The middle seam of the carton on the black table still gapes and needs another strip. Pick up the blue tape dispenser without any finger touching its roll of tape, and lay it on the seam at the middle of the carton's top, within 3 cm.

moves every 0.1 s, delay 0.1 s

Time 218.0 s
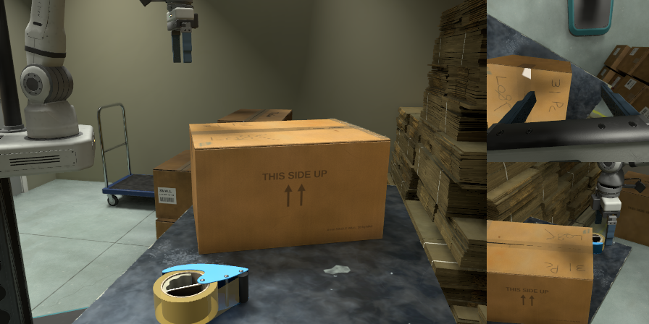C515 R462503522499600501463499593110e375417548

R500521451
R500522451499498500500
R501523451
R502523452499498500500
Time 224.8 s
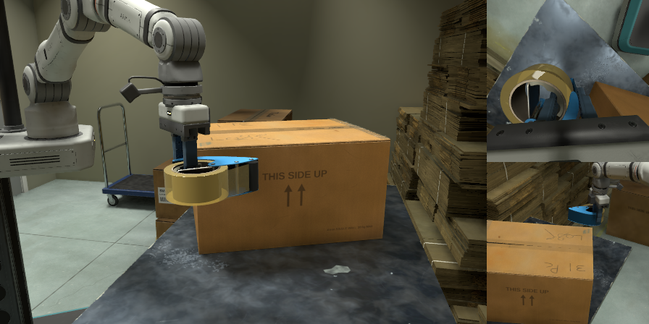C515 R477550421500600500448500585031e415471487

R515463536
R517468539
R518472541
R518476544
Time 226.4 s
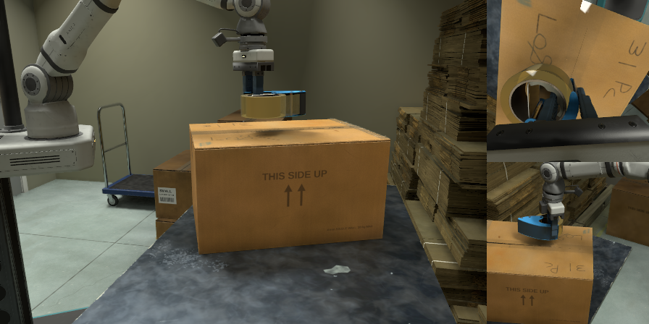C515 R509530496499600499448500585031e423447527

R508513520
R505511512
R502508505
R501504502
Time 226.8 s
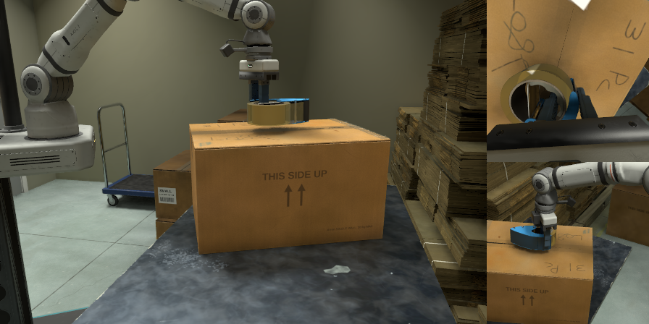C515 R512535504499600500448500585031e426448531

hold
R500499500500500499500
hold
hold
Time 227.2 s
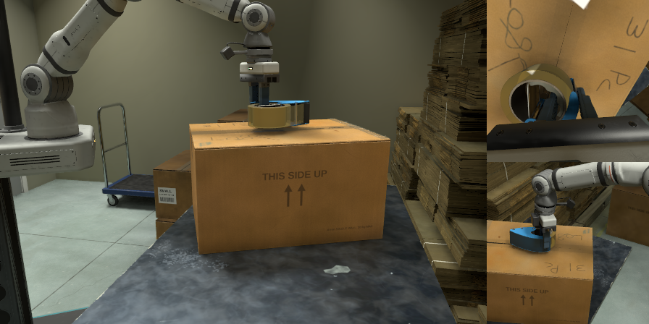C515 R512536505500600500448500585031e427449531

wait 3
R499501500
R500503500
R500503500
R500502500
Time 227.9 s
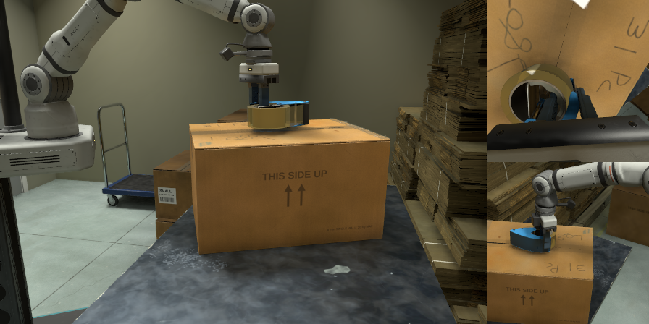C515 R512537504500600500448500585031e427449531

R499501500
R500501500
R500501500
R500501500
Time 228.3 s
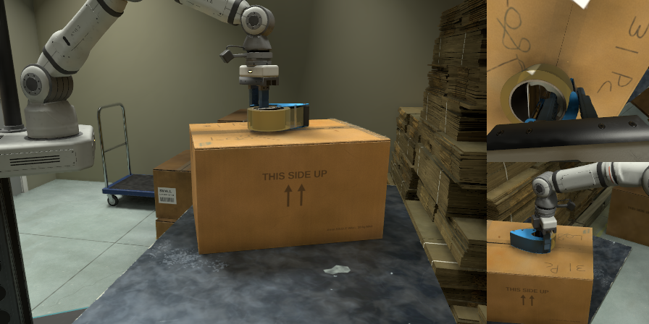C515 R512538504500600500448500585031e427449531

hold
R500500500
R500501500
R500502500
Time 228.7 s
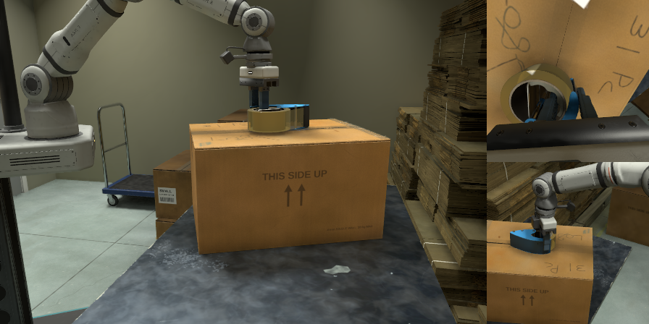C515 R512539504500600500448500585031e427449531

hold
R500499500
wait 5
R499500500500500500519
hold
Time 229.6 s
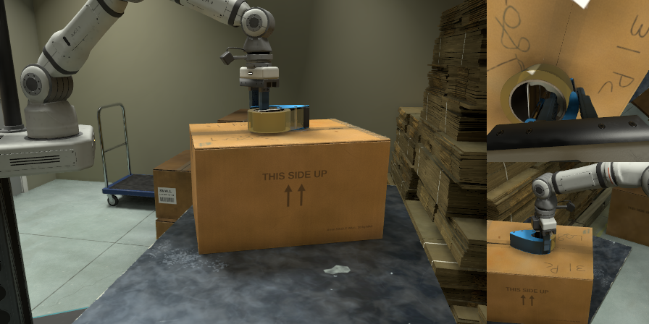C515 R512539504500600500448500585031e427450531

hold
hold
R500498500
R500494500
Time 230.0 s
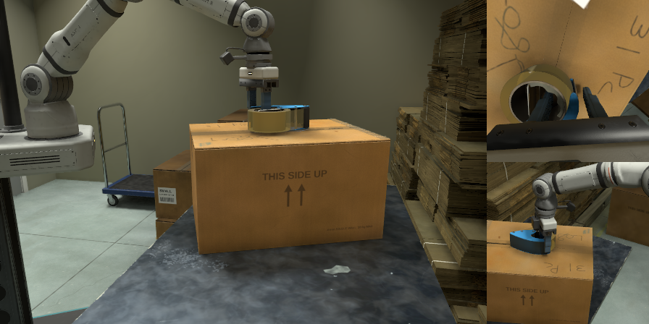C515 R512539504500600500448500585050e427449531

R500488500
R500480500
R500474500500500500540
R500470500500500500540
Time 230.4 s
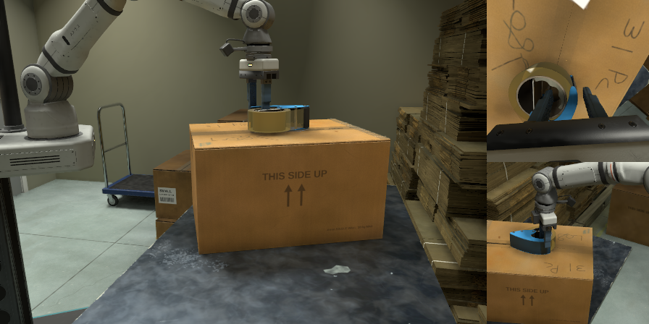C515 R512533504500600500448500585050e426448531

R499469500500500500540
R499469500500500500540
R499472500500500500540
R500476500
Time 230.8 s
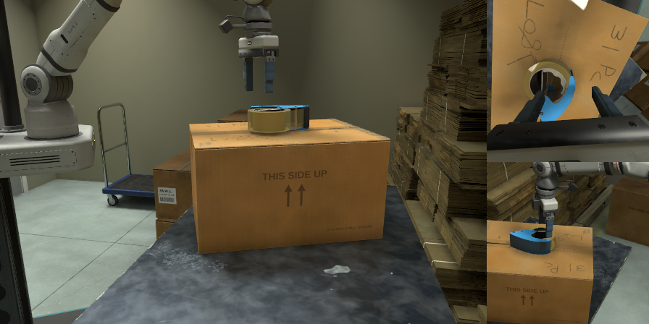C515 R512519504500600500448500585084e424445532

R500481500
R500486500
R500490500
R500494500
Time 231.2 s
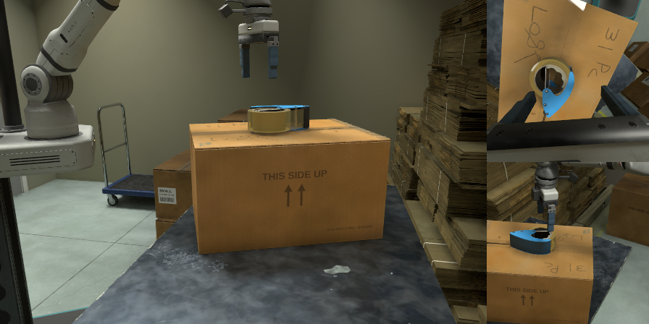C515 R512512504500600500448500585110e423444532

R500497500
hold
hold
hold
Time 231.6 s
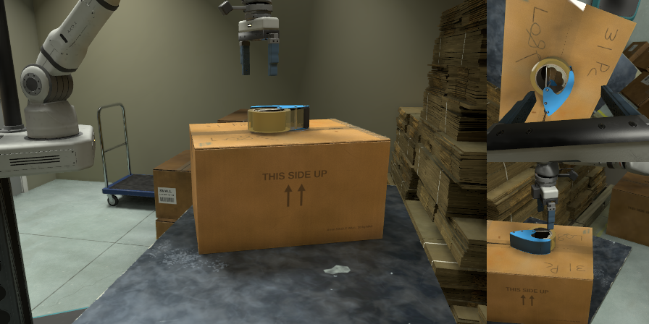C515 R512511504500600500448500585110e423444532

hold
hold
hold
hold
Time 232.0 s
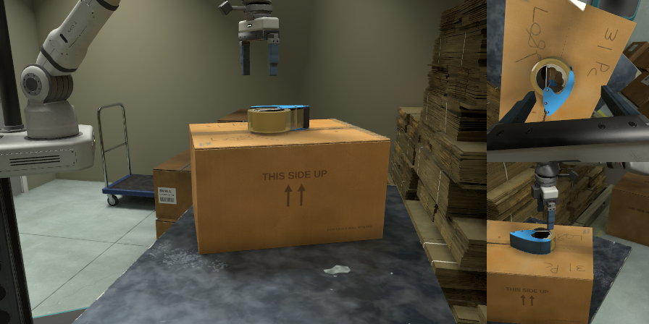C515 R512511504500600500448500585110e423444532

hold
hold
hold
hold
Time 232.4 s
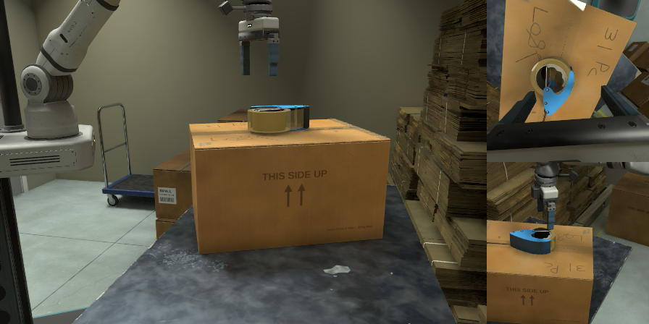C515 R512511504500600500448500585110e423444532

done
